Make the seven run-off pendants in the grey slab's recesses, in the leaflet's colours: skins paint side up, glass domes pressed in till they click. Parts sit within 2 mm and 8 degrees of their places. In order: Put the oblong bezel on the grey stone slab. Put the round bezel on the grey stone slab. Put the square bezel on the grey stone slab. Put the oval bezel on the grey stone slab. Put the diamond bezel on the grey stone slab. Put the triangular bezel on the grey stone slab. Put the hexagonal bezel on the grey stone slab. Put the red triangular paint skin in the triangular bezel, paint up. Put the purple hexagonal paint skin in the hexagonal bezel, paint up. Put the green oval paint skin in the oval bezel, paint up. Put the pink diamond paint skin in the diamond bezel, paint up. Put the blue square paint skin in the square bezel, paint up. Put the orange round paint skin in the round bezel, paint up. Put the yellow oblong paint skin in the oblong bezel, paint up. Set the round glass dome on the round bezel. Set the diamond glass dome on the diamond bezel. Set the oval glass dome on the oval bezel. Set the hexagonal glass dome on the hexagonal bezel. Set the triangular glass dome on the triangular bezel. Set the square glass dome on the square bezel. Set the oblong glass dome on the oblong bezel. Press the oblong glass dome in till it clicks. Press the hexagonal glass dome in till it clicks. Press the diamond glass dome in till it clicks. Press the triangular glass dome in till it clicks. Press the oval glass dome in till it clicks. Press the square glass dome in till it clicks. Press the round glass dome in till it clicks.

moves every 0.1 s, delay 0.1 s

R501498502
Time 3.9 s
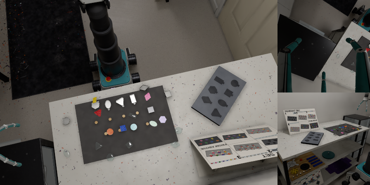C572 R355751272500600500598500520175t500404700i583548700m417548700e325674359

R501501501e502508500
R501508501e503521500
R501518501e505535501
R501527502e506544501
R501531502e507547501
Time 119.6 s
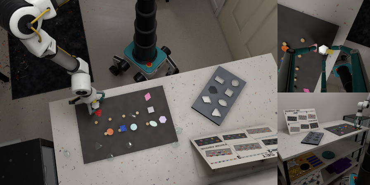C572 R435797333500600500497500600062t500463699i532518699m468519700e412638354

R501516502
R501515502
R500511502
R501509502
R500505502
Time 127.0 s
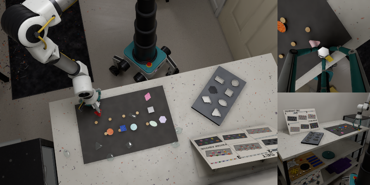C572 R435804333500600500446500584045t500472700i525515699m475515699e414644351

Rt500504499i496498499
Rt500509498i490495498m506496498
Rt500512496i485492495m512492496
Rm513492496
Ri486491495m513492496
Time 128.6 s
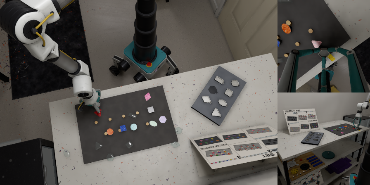C572 R437800331500600500447500585020t500483697i514508697m486508697e414640351

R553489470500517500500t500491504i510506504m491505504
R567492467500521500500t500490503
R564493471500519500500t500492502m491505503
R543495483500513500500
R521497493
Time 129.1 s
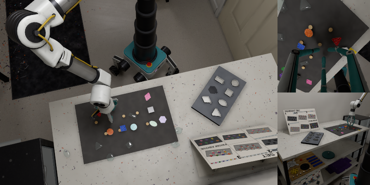C572 R459796319500600500469500595034t500477699i520512700m480511700e416645349

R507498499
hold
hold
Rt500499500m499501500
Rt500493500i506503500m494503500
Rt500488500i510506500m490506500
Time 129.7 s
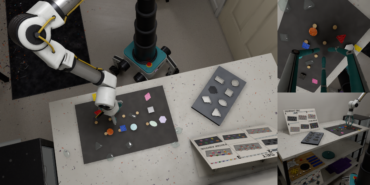C572 R462796318500600500472500596035t500477699i521512700m479512700e415649349

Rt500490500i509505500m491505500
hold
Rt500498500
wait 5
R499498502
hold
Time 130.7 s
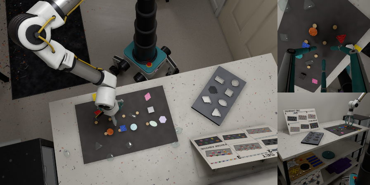C572 R462796318500600500472500596059t500464699i531518700m469518700e415649349

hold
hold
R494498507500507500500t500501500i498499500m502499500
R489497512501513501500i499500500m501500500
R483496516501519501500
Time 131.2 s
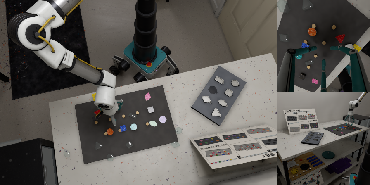C572 R461796319500600500475500597058t500464699i530517700m470517700e415648349

R481496518501522501500
R480497520501523501500
R480498520501524501500
R480499520501524502500
R480499520500524502500
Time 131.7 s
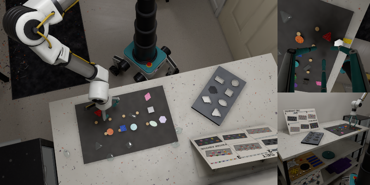C572 R453795325499600502506498600057t500465699i530517700m470518700e416642350

R480500520500523502500
R480501520500523501500
R480502520501523501500
R481504520501523501500
R484505518501520501500
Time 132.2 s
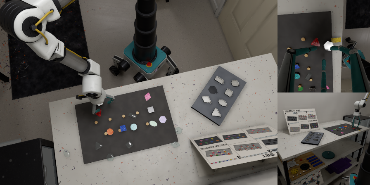C572 R444796333498600503538498592057t500465699i530517700m470518700e415638351

R487505514500515501500
R492504510500509501500
R496502506500505501500
hold
hold
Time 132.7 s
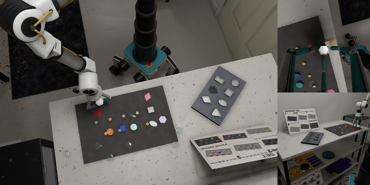C572 R440797337497600504554498584057t500465699i530517700m470518700e414639352

R500499502
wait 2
R501506501502500500500
R501513501503500500500
R501516501503500500500
R500515502502500501500
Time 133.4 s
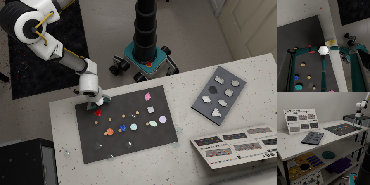C572 R440800337497600506554497584057t500465699i530517700m470518700e414641351

R501512502
R500509503
hold
hold
hold
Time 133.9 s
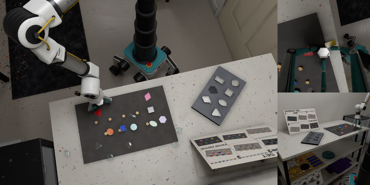C572 R440805337496600507554496584057t500465699i530517700m470518700e414646351

hold
Rt500505500i495497500m505497500
Rt500511500i490494500m510494500
Rt500512500
Rt500504499i494496498m506496498
Rt500507497i490494496m510494496
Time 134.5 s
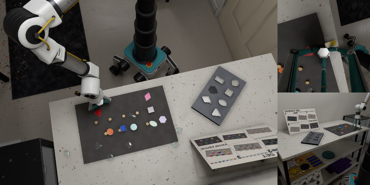C572 R440805337496600507554496584039t500474700i522513700m478513700e414647351

Rt500510497i486491495m514491495
Ri487493496m513493496
hold
hold
R500491502m513492496
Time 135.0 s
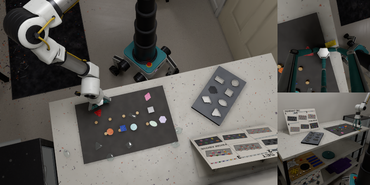C572 R440805337496600507554496584037t500475699i521512699m479513699e414647351

R503483502500501500500
R516476503500504500500
R532476505500509500500
R550481507500515501500
R561487508500518501500
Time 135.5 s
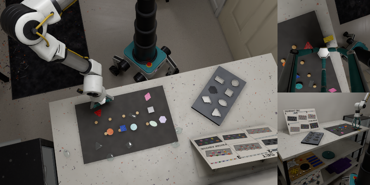C572 R446798337497600507559496581037t500475699i521512699m479512699e414642351

R569492510499520501500
R572494510499521501500
R573494510499522501500
R573495509499522501500
R573495509499522500500
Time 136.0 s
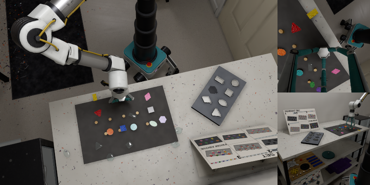C572 R474795341497600507579498561037t500475699i521512699m479512699e414654350

R572496509499522500500
R572496509499522500500
R573496509499521501500e530564497
R573497509498521501500e537562497
R574497509498521501500e544561498
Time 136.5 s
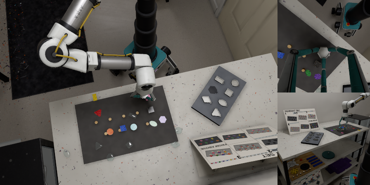C572 R504794344498600507594499534037t500475699i521512699m479512699e421680349

R573498510498522501500
R573498510498522500500
R572498510498522500500
R572498510498521500500
R572499510498521500500
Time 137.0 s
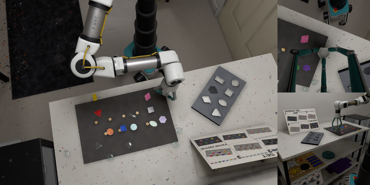C572 R534794348499600505600500503037t500475699i521512699m479512699e442705349

R573499510498521500500
R573500510498522500500
R573500510498522500500
R573500510498522500500
R572500510497521500500
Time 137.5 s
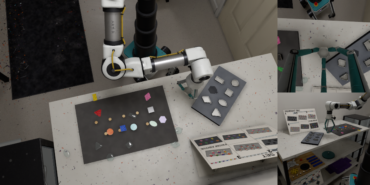C572 R563795351500600504596501473037t500475699i521512699m479512699e469720353

R570501510497521500500
R566502510497520500500
R557504509498517500500
R546507507498514500500
R531510505
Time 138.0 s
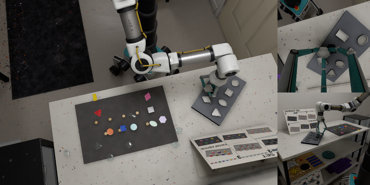C572 R590796354500600501585501448037t500475699i521512699m479512699e497724362

R517512503499505499500
R507509502
hold
hold
hold
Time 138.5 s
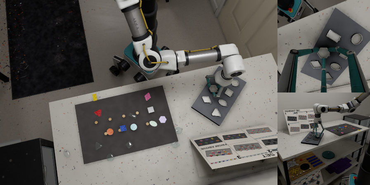C572 R596800355500600500582500442037t500475699i521512699m479512699e505725366

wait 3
R501500501
R501502501
R501503501
R501503502
R501503502
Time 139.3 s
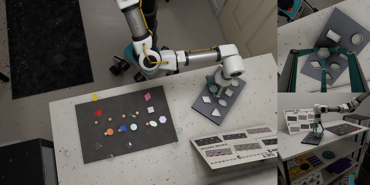C572 R597801355500600500582500442037t500475699i521512699m479512699e505725366

R500502502
Ri488492496m513493496
R500500501
hold
hold
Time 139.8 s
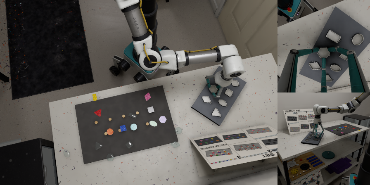C572 R597802355500600500582500442037t500475699i521512699m479513699e505725366

hold
R499499501
hold
hold
R499499501
hold
R499499500
hold
R499499501
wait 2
Rt500505499i494496499m506496499
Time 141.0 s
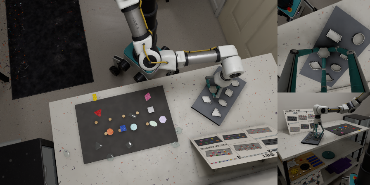C572 R596802355500600500582500442037t500475699i521512699m479513699e505725366

Rt500501500i500500501m500500501
Rt500499500i501500500m499500500
Rt500498500i501500499m499501499
Rt500498500i501501499m498501499
Rt500497500i502501500m498501500
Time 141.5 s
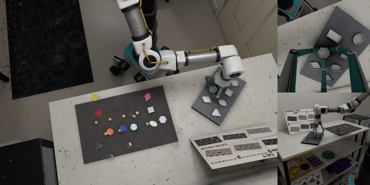C572 R596802355500600500582500442041t500473699i523513699m477514699e505725366

Ri503502500m497502500
Rt500498500i503502500m497501500
Rt500498500i503502500m497501500
hold
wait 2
Rm500500501
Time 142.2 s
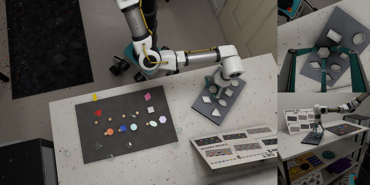C572 R596802355500600500582500442051t500468699i527516699m473516700e505725366

R500498501
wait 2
R500494501
R500490501
R500487501
R500487502
hold
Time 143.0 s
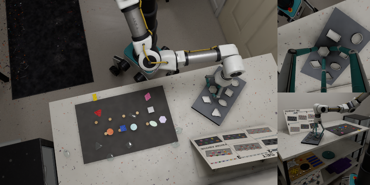C572 R596800355500600500582500442051t500468699i527516699m473516700e505725366

R500495501500500501500
R500497501
hold
hold
hold
Rt500496502i503502502m497502501
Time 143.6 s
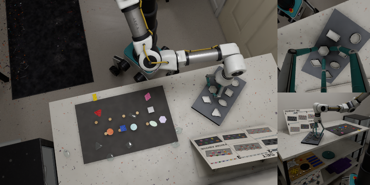C572 R596798355500600500582500442051t500468699i527516699m473516700e505724365

Rt500481504i517510504m483510503
Rt500459504i536521504m464521504
Rt500452500i544525500m454527499
Rt500459496i537521496m463521496
Rt500477496
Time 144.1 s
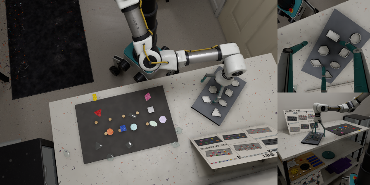C572 R596798355500600500582500442151t500419703i570540703m429541703e505724365

Rm493504498
hold
hold
R492497500500498500500t500506500i496498500m504497500e491497493
R482495498500495500500t500511500i491495500m509495500
R469494494500491500500t500511500i491495500m510495500
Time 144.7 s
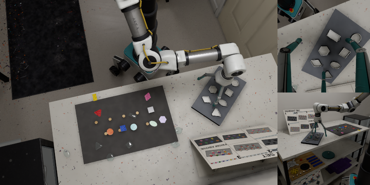C572 R595798355500600500582500443172t500408700i580546700m420546700e505724365

R458494493500488500500t500511499i491495499m509495499
R449495491500485500500t500511500i491495500m509495500
R443496490500484500500t500512500i491495500m510494500
R439496489500482500500t500513500i490494500m510494500
R438496489500482500500t500512500i491495500m510494500
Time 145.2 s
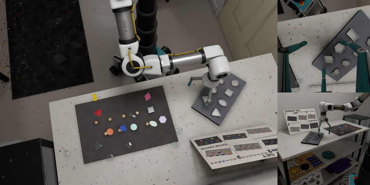C572 R577796351500600500591500459134t500428700i564537700m437537700e488723358

R437497489500481501500t500512500i490495500m510494500
R437497489500481501500t500512500i490494500m510494500
R437497489500482501500t500512500i490494500m510494500
R436497489501482500500t500512500i490494500m510494500
R436497489501482500500t500512498i490494500m510494500
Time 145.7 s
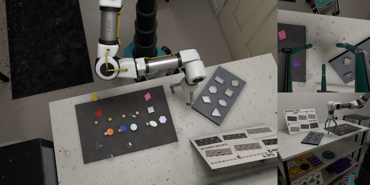C572 R551795345500600499599500485095t500448700i548528700m453527700e463717352

R436498489500481500500t500512487i490494499m510494495
R437498489500481500500t500512477i490494488m510494485
R437499489500481501500t500512472i490494478m510494474
R437498489500481501500t500511482i490494471m510495474
R437499489500481500500t500503492i491495480m508495484
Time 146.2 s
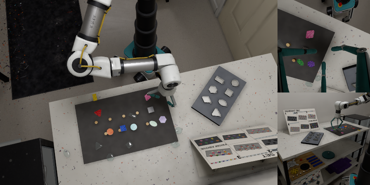C572 R525795340500600500599500511051t500470671i529517682m472516678e439702349

R436499489500482500500t500502499i497499491m503499494
R436499489500482500500t500502500i498499498m502499499
R436500489501482500500t500502499i498499499m502499499
R437500489501481500500t500505497i493495497m507496497
R436500488500481500500t500501500i499499500m501499500
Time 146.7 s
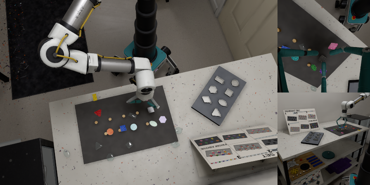C572 R499796335500600500593500536038t500475667i522513667m479513667e421681349

R436500489500481500500t500504499i496498499m504498499
R436501488500482500500t500498502i502502502m497502502
R437501488500482500500
R437501488500482500500
R436501489500481500500
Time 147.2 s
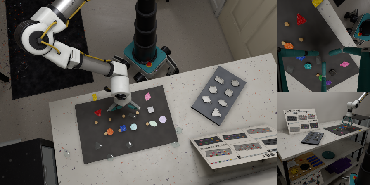C572 R473797329501600501580499560036t500476667i521512667m479512667e414658350

R437502489499481500500
R439502489499482500500
R442505490500484500500
R448507492500485500500
R461513494500488500500
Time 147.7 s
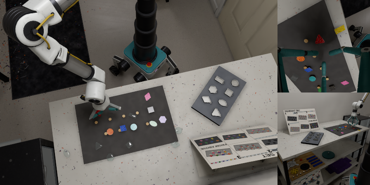C572 R449798324501600501563499578037t500475668i521513668m479513667e414644351

R472518497499492501500
R485519499
R493517500
R498511501500499500500
R500505502
